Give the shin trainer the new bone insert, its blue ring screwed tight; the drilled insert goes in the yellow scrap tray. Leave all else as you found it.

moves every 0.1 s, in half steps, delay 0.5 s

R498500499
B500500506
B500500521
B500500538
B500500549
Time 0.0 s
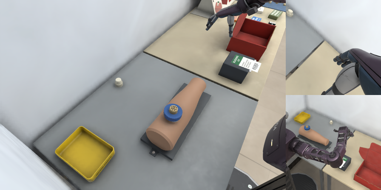C549 R580598421500600500418500558080t513490603i518589604m503590605r489590602l476588586e664557391

B500500550
B500500539
B500500521
hold
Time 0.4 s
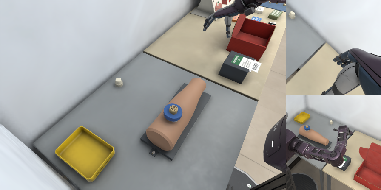C549 R572598419500600500415500553080t513490603i518589604m503590605r489590602l476588586e658557394

hold
hold
hold
hold
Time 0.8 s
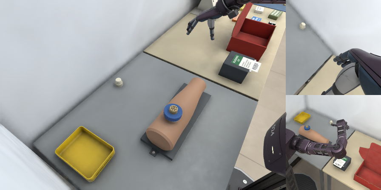C549 R557598414500600500410500543080t513490603i518589604m503590605r489590602l476588586e646557398

hold
Ri501500500r500489501l500497502
Rm501500500r500467495l501480506
Ri502500500m502500500r501449473l505453495
Rr502457459l506449470
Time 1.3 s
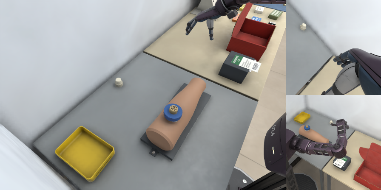C549 R557598414500600500410500543080t513490603i518589604m503590605r489590602l476588586e646557398

Rr502480461l504469461
Rr501495482l501493471
Rl500500490
Rr500500497l500500496
Rr500501496l500500498e500528510
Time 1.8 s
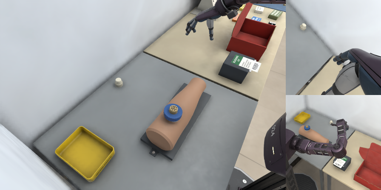C549 R558598414500600500410500543080t513490603i519589604m505590605r490544587l480551588e646557398

Re495566522
Re489588527
Re484584523
Re485562516
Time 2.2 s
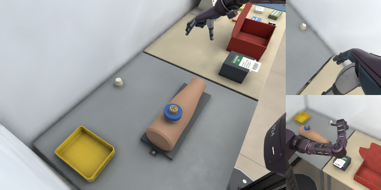C549 R558598414500600500410500543080t513489603i520589604m505590605r492533559l482532552e646557398

Re487538510
hold
Re495508503
hold
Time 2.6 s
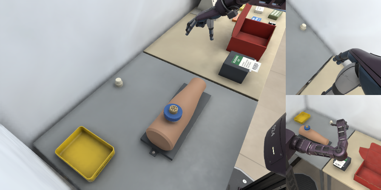C549 R558598414499600500410500543080t513489603i520589604m505590605r492534556l482533550e644572403

hold
hold
Re499502502
hold
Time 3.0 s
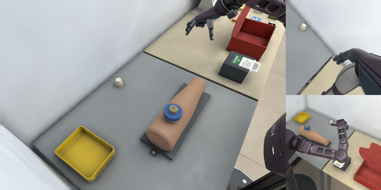C549 R558598414500600500410500543080t513489603i520589604m505590605r492534556l482533550e642577404

hold
hold
hold
hold
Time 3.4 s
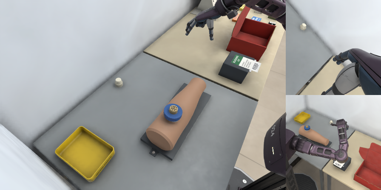C549 R558598414500600500410500543080t513489603i520589604m505590605r492534556l482533550e642578404

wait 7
R487500472500510500500t500505501i500493501m500495500
R475500444500520500500
R468500431500522500500t500505501m500495500
R471500434500520500500t500504501m500499500
R476500437500518500500t500511502i500496501m500496501r500500499l500500498
R472502429501520498500t500505501i500498500m500498500l500500499e457418494
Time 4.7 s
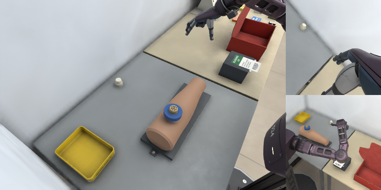C549 R557598412500600500411500545080t513491604i520587605m505588605r492534556l482533550e640579405

R462502406500526497500t500509501i500495501m500495500r500500498l501501498e427392486
R455492383502536497500t500512501i500494501m500493500r500500498l501500498e394346469
R454474369507546495500t500494499i500503500m500501500r500500501l500500501e372292439
R461466369509554495500e362264403
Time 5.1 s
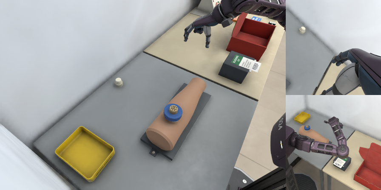C549 R551598400499600500418499557072t513498605i520581606m505584605r492534555l482533550e634571407

R467470381510554497500t500489498e367294381
R463488392506540499500i500502499e374376392
R458504398498528499500e384428398
R456502401497526500500e403430374
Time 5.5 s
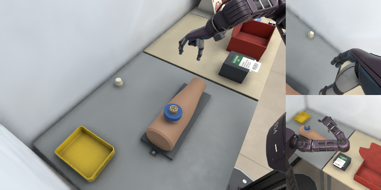C549 R542602381499600495422502563057t513507606i520576607m505578606r492534554l482533548e617559407

R455500396500526500500e418436356
R458500392502526501500e425462366
R460502396500526500500e432482380
R466502414499526502500e445496402
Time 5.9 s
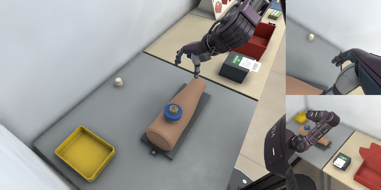C549 R535599359500600500445500584072t513497605i520582605m505582605r492534555l482533550e591528383

R473500435499526502500e459506426
R482500458500520500500e474508456
Re488506480
hold
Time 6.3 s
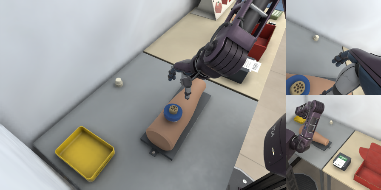C549 R527599340500600501460499592073t513496604i520582605m505582605r492534555l482533550e578519362

hold
R501500498
R501504498t500502500i500499500
R506520505t500507501i500496501m500497500r500500499l501500499
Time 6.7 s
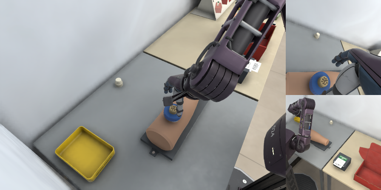C549 R522599328500600501476500597073t513496604i520582605m505582605r492534555l482533550e568519345

R510540513t500501500i500499500m500499500r500500501l501500500
R512556514m500499500r500500501e475524516
R508562509t500502500i500497500m500495500e464534520
R503552502t500504500i500495500e466534514
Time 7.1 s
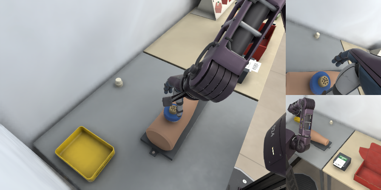C549 R522600328500600500476500597072t513497605i520582605m505582605r492534555l482533550e568519345

R500536500e474528513
R501518498t500503500i500496500m500495500
R501506498t500503500i500496500m500495500
Rt500503500i500496500m500495500
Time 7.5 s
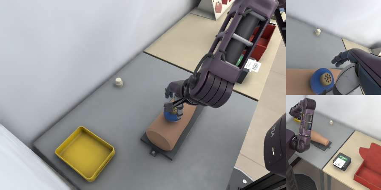C549 R524610331500600500475500597068t513499605i520579605m505580606r492534556l482533550e563524347

Rt500498500i500496500m500495500
Ri500496500m500495500
Rt500499500i500501500m500499500
Rt500509500i500497500m500497499r500500499l500500499
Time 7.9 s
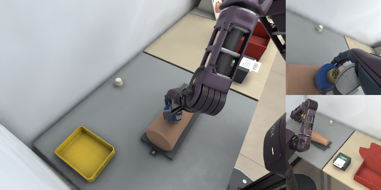C549 R524615331500600500476500597058t513503605i520574605m505574606r492534556l483533550e560528349

Rt501517499i499494499m500493498r500500497l500500498
Rt501521498i499491499m500490498
Ri499491499r500500497l501500498
Rt501520498i499489499m500488498l501500498
Rr500500498
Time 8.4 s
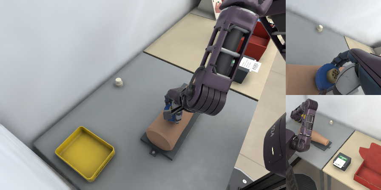C549 R524615331500600500476500597054t513503605i520571606m505570606r492534556l482533550e560528349

Rr500500498l500500498
R500498497r500500498l500500498
hold
Rr500500498l500501498
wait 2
R500498497499454502500r500501499l500501499e520484513
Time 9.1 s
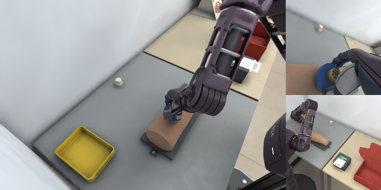C549 R524615331500600500476500597051t512506605i520570605m505569605r492534550l482533545e560528349

R500498497500408500500
R502498497500386500500e535506594
R501498498498384499500e537532624
R501498498498384499500i500489499r499501499
R502498497500384500500
R502498497500382500500
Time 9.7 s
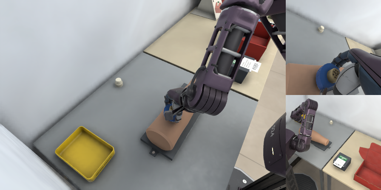C549 R524615331500600500456500590051t512506605i519570605m505569605r492534548l482534543e563526352

R502500497498388499500e556534578
R504500498497410500500
R504498498497434500500
R503498500500446500500
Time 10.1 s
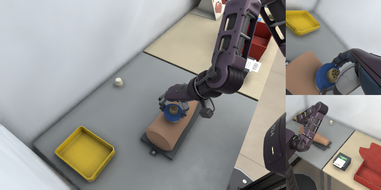C549 R523615331501600500404501528051t513506605i520570605m505569605r492535548l482535543e572532376

R501498498500448500500e504510511
R498498499500442500500e498574554
R500500500498432499500e491624575
R500500500500424497500t500519498i499490499r500501499e481634559
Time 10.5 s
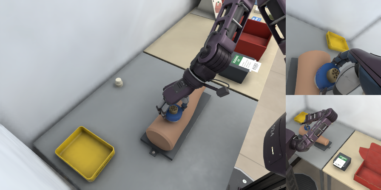C549 R524615331500600500410500457051t513506605i520570605m505570605r491535547l482535543e581536386

R503498500500442500500t499509500i499495500m500495499e482600532
R503498500500472500500t499499500i500499500m499500500r500499500
R501498498500512500500t499497500i500502500m500502500r500499500
R501500498501550498500t499495500i500503500m500503500e516442487
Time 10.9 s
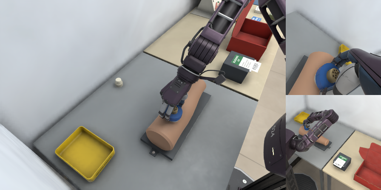C549 R523615330500600500433500425051t513506605i520570605m505569606r491535547l482535543e580548394

R500500500503572500500t500495500i500504500m500504500
R501498498503574500500t500499500
R502498497500572500500e503462480
R502500497498572499500t500501500i500502500m500502500r500499503l500498502e492512501
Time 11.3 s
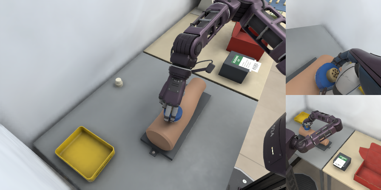C549 R524615331500600500460499408054t514505605i520572605m505571606r491535547l482535543e579560398

R498500499500582500500l500498505e474526500
R497498498500598503500r500499506
R498498493500610503500l500500502e438470440
R499498494500614500500l501500501e436430401
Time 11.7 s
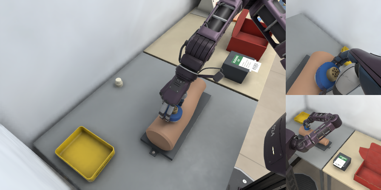C549 R524615331500600501422501437061t513501605i520575605m505575606r491535547l482535543e581545393

R500500497501616498500r500500502l501500501e446400360
R500500500503618500500e458406347
R500498500503618500500t500504500i500495500m501495500r500500502l500500502e466434356
R501498498503618500500e474458369
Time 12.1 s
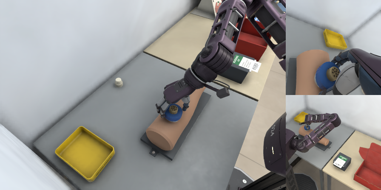C549 R524615331500600500400500495063t513502605i520577605m505577606r492534552l482533547e573546388

R501498498503598500500i500495500m500495500
R500500497500554500500t500499500i500495500m500495500
Ri499495500m500500499
R503500500t500503500i499498500m500498499
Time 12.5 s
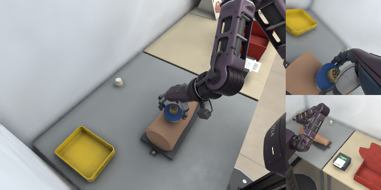C549 R524615331500600499421501562063t513502605i520577605m505577606r492533554l482533548e565532367

R502500497501498498500t500512500i499496500m500495499r500500498l500500499
R502500497501496498500t501520499i499492500m500491499l501500498
R501500498500478500500t500519498i499490499m500490498r500500497e510488500
R501498498500438500500t500519498i499489499m499489498l501501498
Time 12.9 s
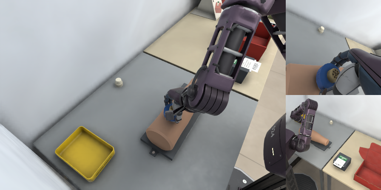C549 R523615331499600500475500597055t513504605i521571605m506572606r492533556l482533550e560528349

R501498498500404500500r500500498l501500498
R501500498500388500500r500500498l500500498e535518604
R503498500500382500500r500500498l500500498
R503498500500382500500
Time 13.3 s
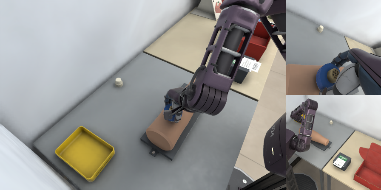C549 R524615331500600500473500596051t513506605i520570606m506571605r492533554l482533548e561527349

R503500500500384500500t498519498r500500498l500500498
R501500498498384499500e558544597
R503500500498394499500
R502500501499416502500m501490499r500501498l500501499
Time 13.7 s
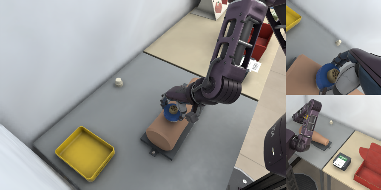C549 R523615330500600500419500558051t514506605i520570605m505570605r492533551l483533546e568529366

R502500501499434502500e516492505
R499498502500442500500e508514516
R497500500500442500500e500564548
R497500500500434500500e494612569
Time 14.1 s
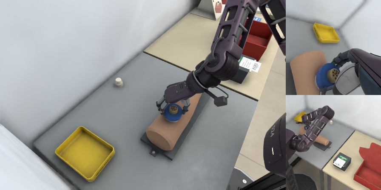C549 R524615330501600500402501479051t514507605i520570605m505570605r492533549l482533544e579536384

R499500502498426499500e484630562
R499500502498434499500t499511499i499493500m500494499r500501500l500501500
R499500502498462499500t499502500i500499500m500499500r500501500l500501500
R498500499500500500500t499498500i500501500m500502500r500499500l500499500
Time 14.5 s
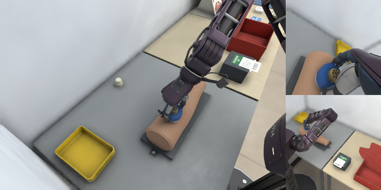C549 R524615330500600501423501436051t513507605i520570605m506571605r492534548l482534543e581540389

R498500499500540500500t499496500i500503500m500503500r500499500l500499500
R500500500500566500500t499496500i500504500m500504500e519426477
R501498498500574500500
R502498497501572498500t500499500e507440472
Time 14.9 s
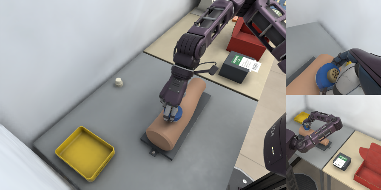C549 R524615330500600500459500409052t514506605i520570606m506571605r492535548l482535543e578559397

R502500497501572498500i499502500m500502500r500500503l500500502e495494493
R498500499500578500500m500501500r500499503e481524505
R496498499499592502500r500500505l501499505
R497496498499608502500r500500504e445482451
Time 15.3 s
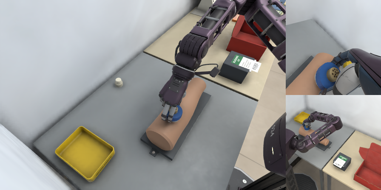C549 R524615331500600500434500425060t513502605i521574606m506575605r492534548l482534543e581546393

R499498494502616501500l500500503e434452417
R499498494502616501500r500500502l500500501e439422377
R500500497503614500500l500500502e452410355
R500498500503616500500r500500501e463426353
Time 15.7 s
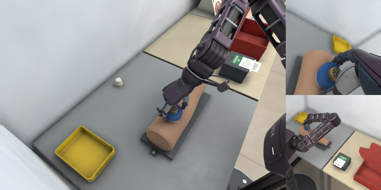C549 R524615331501600500405501470062t513502605i520577606m506577605r492533551l481534545e577547391

R500498500503618500500e473450364
R501500498500608500500t500504500i500496500m500495500e475480396
R500500497500568500500
R501500498501530498500t500504500i500496500m500495500
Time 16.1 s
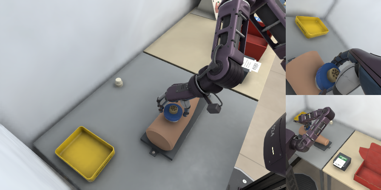C549 R524615330500600499412500548062t513502605i520577606m506577605r492533554l482533549e566533369

Rt500504500i500496500m500495500
R501500498t500499500i500496500m499498500
Ri500499500m499500500
Rt500507500i500498500m499496499l500500499
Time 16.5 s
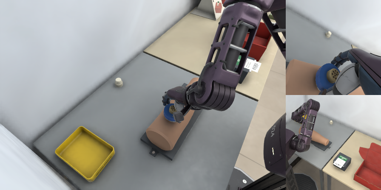C549 R524615330499600500470500595058t513504605i520575606m506574605r492533555l482533550e561527349

Rt500516499i500494499m500492498r500500498l500500498
Rt501521498i499490499m500489498l501500498
R501500498500490500500t501519498r500500497l501500498
R501498498500450500500t501519498i499490499m500489498l501500498e523484516
R501498498500408500500r500500498
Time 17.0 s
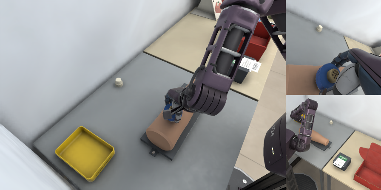C549 R524615331500600500476500597052t513506605i520571605m505571605r492533555l482533549e560527349

R501498498500386500500t500518498r500500498l500500498e535508597
R501498498498384499500r500500498l500500498
R501498498497382500500r500500498
R501498498499384502500t499518498i500491500m500490499r500501498l500500498
R501500498500384500500
